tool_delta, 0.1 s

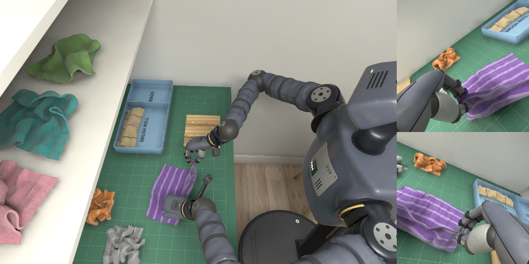R -18 957 619, -13 98 -18, -95 -7 30, 0, tips 16 42 123, 23 55 125, 6 54 125, -10 43 56, -22 42 51. L -77 957 426, 0 98 22, 95 7 -30, 0, tips 15 -41 123, 23 -54 125, 6 -55 124, -10 -43 56, -22 -42 51. Base. Camera 1840, 0 78 63, 100 0 0

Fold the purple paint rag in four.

R500511502501499500500t500507497i499497499m500497499r500500500l500500500 L500488502498500500500t501493498i499503498m500502499r500500500l500500500 B500500500
